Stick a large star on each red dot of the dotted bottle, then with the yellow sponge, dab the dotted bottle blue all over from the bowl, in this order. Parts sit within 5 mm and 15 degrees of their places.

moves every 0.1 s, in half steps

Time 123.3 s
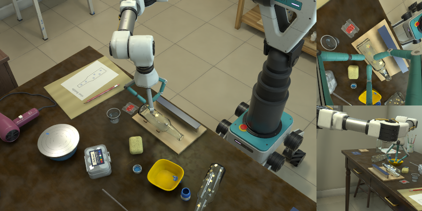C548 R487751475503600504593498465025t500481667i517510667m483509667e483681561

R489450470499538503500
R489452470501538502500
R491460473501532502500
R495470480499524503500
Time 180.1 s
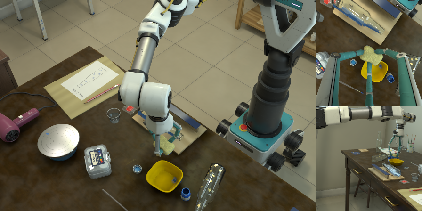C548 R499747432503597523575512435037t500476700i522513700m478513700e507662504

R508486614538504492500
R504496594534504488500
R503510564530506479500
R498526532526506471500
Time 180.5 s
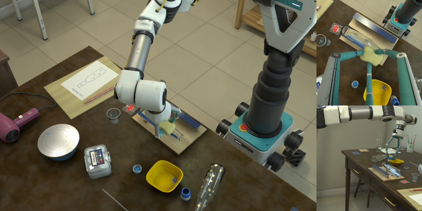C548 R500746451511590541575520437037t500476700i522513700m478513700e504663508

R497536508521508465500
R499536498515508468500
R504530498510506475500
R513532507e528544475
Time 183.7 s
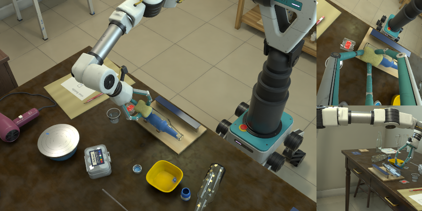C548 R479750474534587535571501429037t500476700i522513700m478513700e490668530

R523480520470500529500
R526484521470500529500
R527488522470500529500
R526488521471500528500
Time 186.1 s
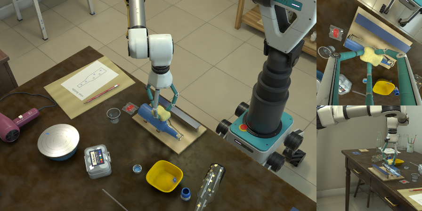C548 R496751468496600497571501429037t500476700i522513700m478513700e486652555

R502510499
R503488501
R504472503
R504472503
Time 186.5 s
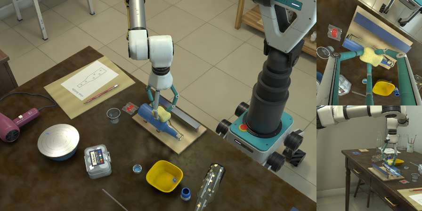C548 R496751468496600497571501429037t500476700i522513700m478513700e486652555

R503480501
hold
hold
hold
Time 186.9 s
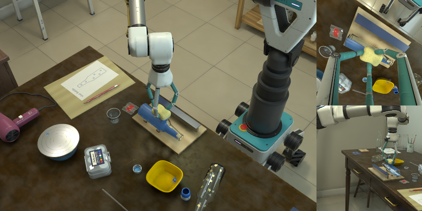C548 R496749468496600497571500429037t500476700i522513700m478513700e486651555

R526494476506500504500
R548494454511500508500
R567500433514500511500
R568510435515502513500
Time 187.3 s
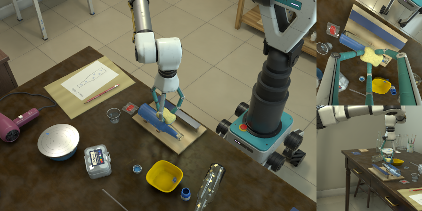C548 R502748462493600502571506430037t500476700i522513700m478513700e489649544

R549528455
R525544479
R506538495
R501516502498500501500
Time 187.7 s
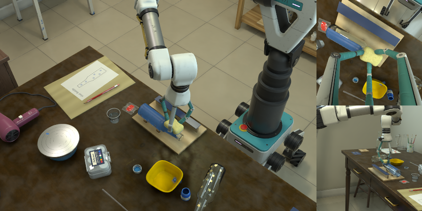C548 R508754457489599507570512429037t500476700i522513700m478513700e492651532

R505482506492500506500
R510460511488500513500e502462521
R517456516481500521500
R521468521477500525500
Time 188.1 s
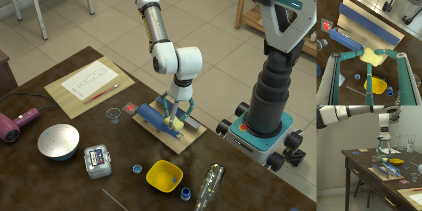C548 R508750458483598500569512429037t500476700i522513700m478513700e492646535

R523486524473500527500
R527500522474498524500e500484518
R541510511480490519500e477562516
R541510502486490512500e456646524
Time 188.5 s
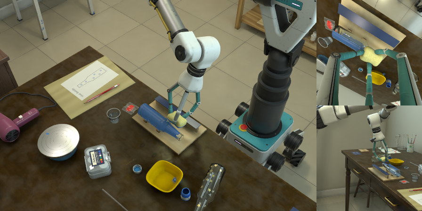C548 R512749460469594485569512428037t500476700i522513700m478513700e491644539

R511502504489498510500e450704543
R482494513490508512500e465678551
R479494520490510512500e484614539
R492498515490506512500e494556523
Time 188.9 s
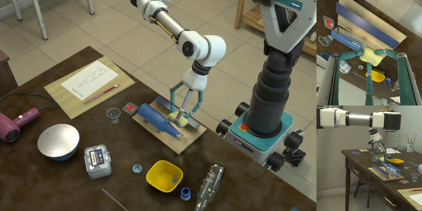C548 R512749461463591480567511427037t500476700i522513700m478513700e485673546

R507502510490502512500e496542515
R513508512486500516500e502576517
R516512514478500522500e507614528
R513520518473500527500e513632536
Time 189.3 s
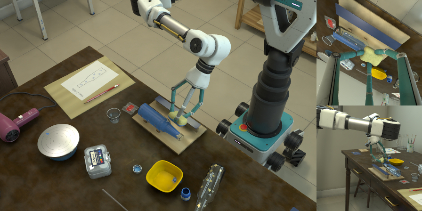C548 R512750463455585473566511426037t500476700i522513700m478513700e485685548

R508526512473502527500e517618534
R495534498480502519500e514582529
R486536485
R487526482
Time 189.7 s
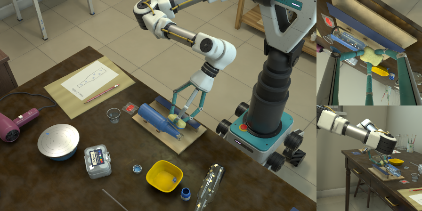C548 R511755463446575463564509424037t500476700i522513700m478513700e488701552

R496510493499500503500
R513486509499498503500
R520470526496498502500
R500468545493494499500
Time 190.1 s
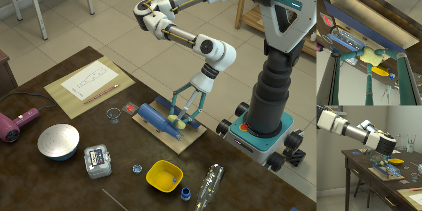C548 R512755463445574462565509424037t500476700i522513700m478513700e488702553

R473476558491490496500
R449488563491488491500
R443500555491488491500
R453514528494492492500
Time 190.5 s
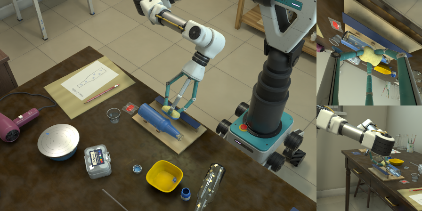C548 R505752473450574455569503428037t500476700i522513700m478513700e486697575

R468522503
R486518489
R497506495
R510486506
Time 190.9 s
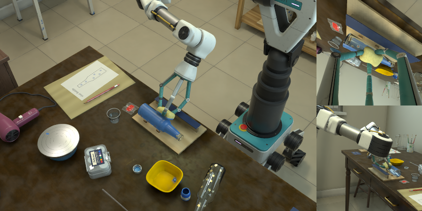C548 R501755473453574453571500429037t500476700i522513700m478513700e486697581

R512476519
R492476538e502470553
R467482555e509460589
R444492562e518456612
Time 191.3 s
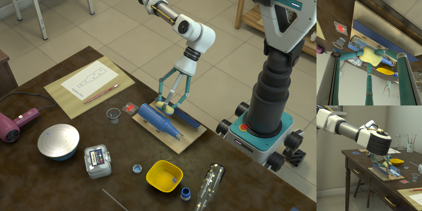C548 R500752478452574453571500429037t500476700i522513700m478513700e487693588

R439502557e523462605
R450514529
R466524504
R484520490
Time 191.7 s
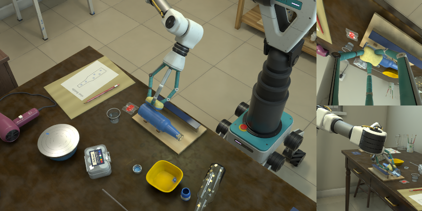C548 R490754485453574453571500429037t500476700i522513700m478513700e489689600

R497506495
R510486506
R516476514
R515478513
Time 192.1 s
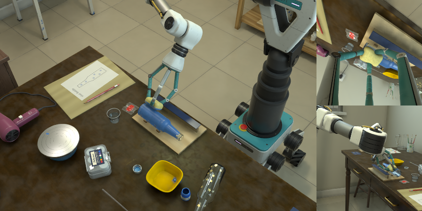C548 R491754485453574453571500429037t500476700i522513700m478513700e490689600

hold
hold
hold
R500484491504498498500
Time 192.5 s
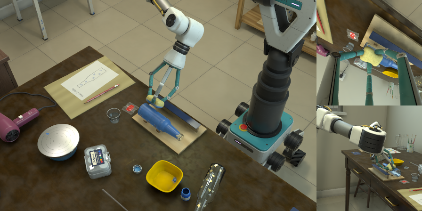C548 R491752486453574453571500429037t500476700i522513700m478513700e490688601

R494472479506498495500
R481462458514496488500
R473458442522494482500
R467464425528490479500e476488411
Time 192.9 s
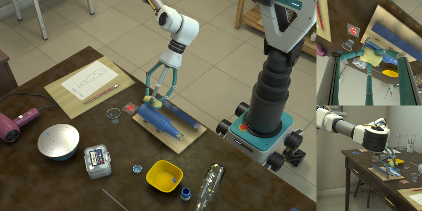C548 R489748481458580458572501431037t500476700i522513700m478513700e487687594

R464474415530490476500
R463486411532488475500
R460490411533490472500
R460494411533490472500
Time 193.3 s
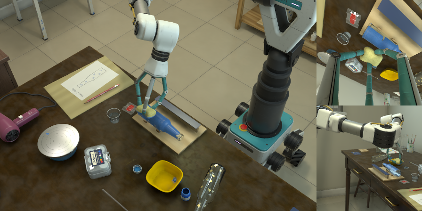C548 R482746467474593473577502436037t500476700i522513700m478513700e483686573

R463496411532490475500
R465508417529490477500
R467522425526490480500
R471548438522492482500
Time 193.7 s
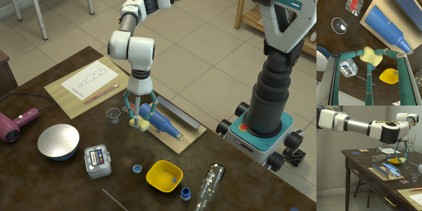C548 R477747453491599489581501441037t500476700i522513700m478513700e485686549

R477568449518494487500
R484578463513496491500
R489574474508498494500
R495560485505498497500
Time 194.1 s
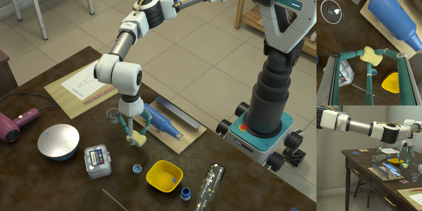C548 R473760446499600499583500444037t500476700i522513700m478513700e490689535

R499546494
R501530497
R503520501
hold
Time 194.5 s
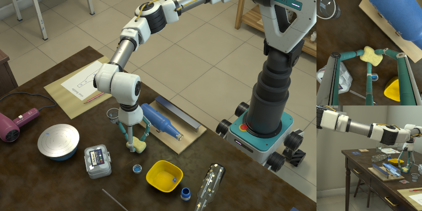C548 R473767445500600500583500445037t500476700i522513700m478513700e491692533

hold
hold
Ri496497499m504498499
Rt500496500i503501500m497501500
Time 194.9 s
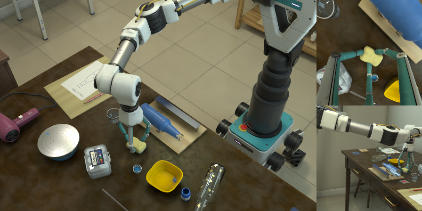C548 R473768445500600500583500445037t500476700i522513700m478513700e491692533

Rt500482500i514508500m486508500
Rt500474499i521512499m479512499
Rt500477499i520511499m480511499
Rt500488499i511506499m489506499
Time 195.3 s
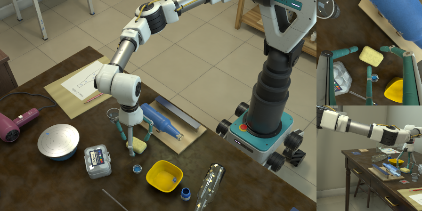C548 R473768445500600500583500445084t500451699i542524700m458524700e491693533

Rt500497500
hold
R502496499
R502486499
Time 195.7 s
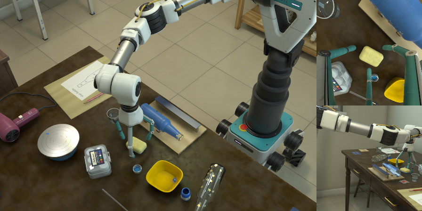C548 R473768445500600500583500445092t500448699i546526699m455526699e491693533

R504470500499496503500
R507444505498488505500
R513424513500478509500
R526412530499462516500
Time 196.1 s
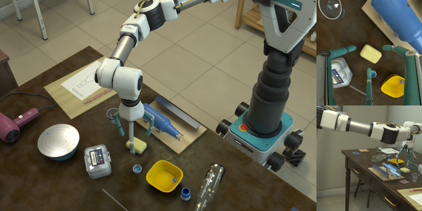C548 R473760446497600499586502450092t500448699i546526699m455526699e490689535

R540412545499448521500
R550424560497436526500
R554440569498430528500
R557466574499426530500
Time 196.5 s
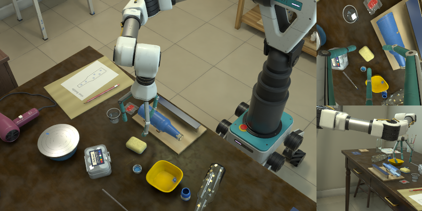C548 R480747455483598494597516482092t500448699i546526699m455526699e485683547

R561488577499424530500
R562506579499424530500e487492600
R563514581499424530500e492492605
R561518581499426530500
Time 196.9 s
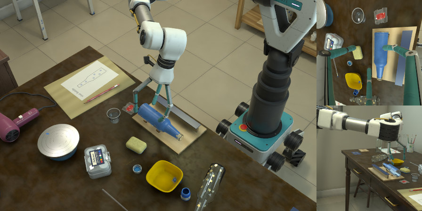C548 R489746467470594482590534527092t500448699i546526699m455526699e483681565

R558520576498428528500
R546526562498438523500
R530536543500450518500
R510548515499468512500
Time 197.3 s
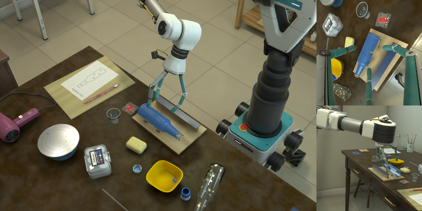C548 R497751478465588468567547557092t500448699i546526699m455526699e484681581

R493556495
R485556483
R483548479
R488534486
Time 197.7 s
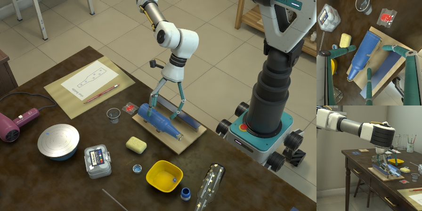C548 R495760476466587466562549562092t500448699i546526699m455526699e484685581

R494522492
R498510496
hold
hold
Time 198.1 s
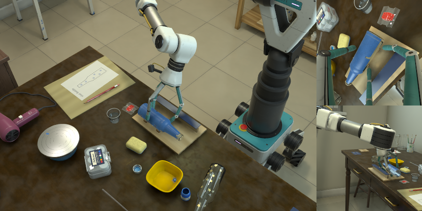C548 R493763475466587466562549562092t500448699i546526699m455526699e484687581

hold
Rt500505500i495498500m504498500
hold
Rt500505500i495498500m504498500
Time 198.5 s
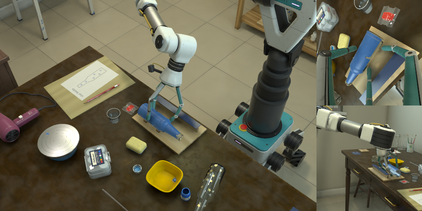C548 R493763475466587466562549562085t500452699i542525699m457525699e484687581

Rt500505500i496497500m504498500
Rt500505500i496497500m504498500
Rt500501500i496497500m504497500
Rt500499500i496498500m504497500
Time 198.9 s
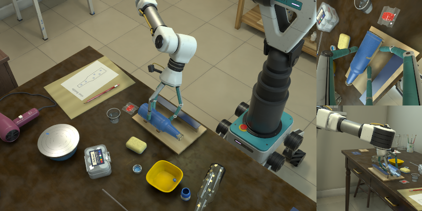C548 R493763475466587465562549561075t500455699i537521699m462522699e484687581

Ri496498500m504497500
Ri496498500m504498500
Ri496498500m504498500
Ri496498500m504498500
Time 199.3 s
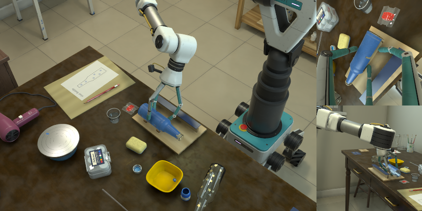C548 R493763475466587466562549562071t500453699i533520699m465520699e484687581

Ri501500500m504498500
R502498499i501500500m504497500
R502498499501500502500m504497500
Rm504497500
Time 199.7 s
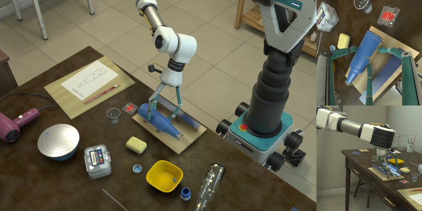C548 R493763475466587466562549562069t500453699i533520699m468519700e484687581

Rm504497500
Rm505497500
hold
Rm505496499
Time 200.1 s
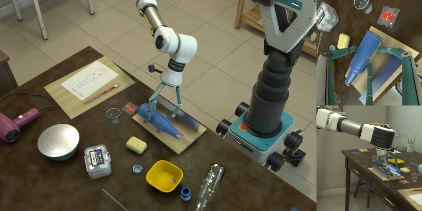C548 R493763475465587466562549562068t500453699i533520699m470519700e484687580

Rm505496499
hold
hold
hold
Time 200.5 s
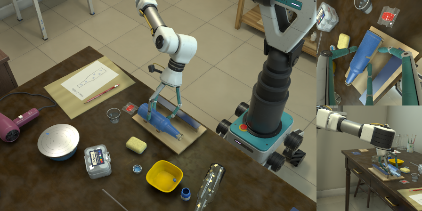C548 R493763475465587466562549562067t500453699i533520699m471518700e484687580

hold
hold
Rm504496500
hold
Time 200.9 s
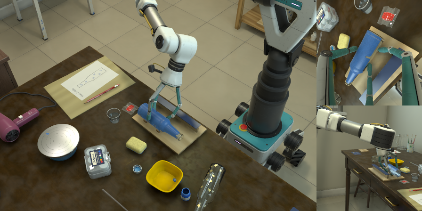C548 R493763475465587466562549562067t500453699i533520699m472518700e484687580

hold
Rm505495499
hold
hold
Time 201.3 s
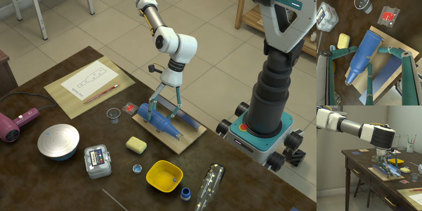C548 R493763475465587466562549562066t500453699i533519699m472518700e484687580

Rm505495499
hold
hold
hold
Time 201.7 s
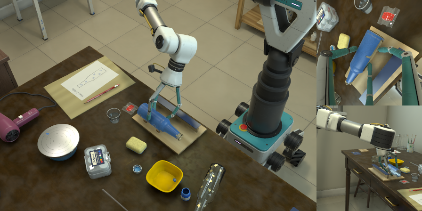C548 R493763475465587466562549562066t500453699i533519699m473518700e484687580

hold
hold
hold
hold
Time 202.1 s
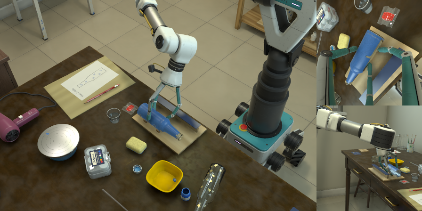C548 R493763475465587466562549562066t500453699i533519699m473518700e484687580

Rm501497499
Rt500505500i494496499m507494498
Rt500510499i489493498m512491496
Rt500512498i486492497m516488495
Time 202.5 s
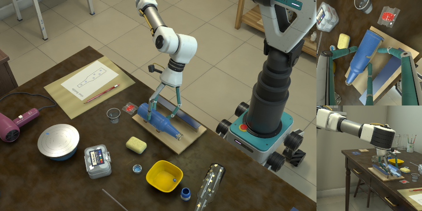C548 R493763475465587466562549562062t500454700i530518699m474518700e484687580

Rt500512498i490493498
R502494499502500499500t500514498i492493498m512487496
R502490499504500496500t500513499i495493499m510487497
R500486496513500489500e496482487
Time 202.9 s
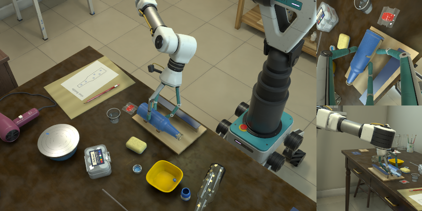C548 R493763475466588467562547562057t500454699i525517698m478518699e484687580

R499484494520500481500e495482476
R496484493527500473500i495493499m509486497
R496486491530500470500
R495486489531500469500i495492498m508485496
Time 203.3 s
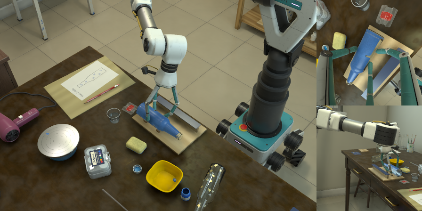C548 R493762475479596480568529568057t500454699i526516699m478517699e483684574

R496488491531500469500
R496490491533500468500i496493498m507485496
R496492491533500468500
R495492489531500469500
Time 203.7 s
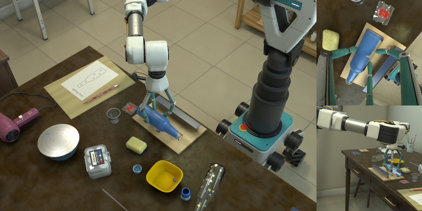C548 R493761474499600500571501571057t500453700i526515698m477516699e483684563

R496492491531500469500i498493499m507485497
R496494491531500469500
R496496491532500471500
R496498491532500471500
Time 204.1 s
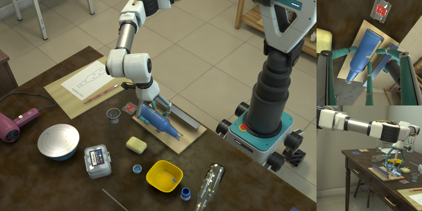C548 R493760474518597519568474568057t500453700i526515698m477515699e485686549

R496498493532500471500e525508407
R498500492527500473500t500515498i499493499m507487497e526502418
R499504494520500481500e522498436
R501504497512500487500
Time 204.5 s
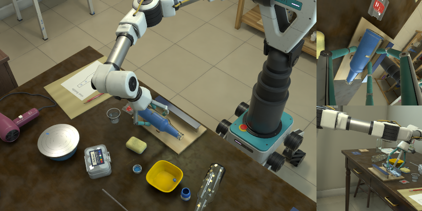C548 R493760474534588534562452562057t500453699i526515698m477515699e489686536

R502504499
hold
hold
hold
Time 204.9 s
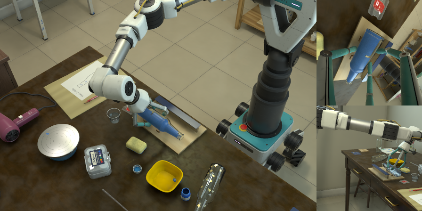C548 R493760473536586536561449561057t500453699i527515698m477516699e490686533

R504504503t500511499i499494500m506491498
Rt500504500i500498500m502496499
Rt500499500i501500500m499500500
Rt500498500i501500500m498500500
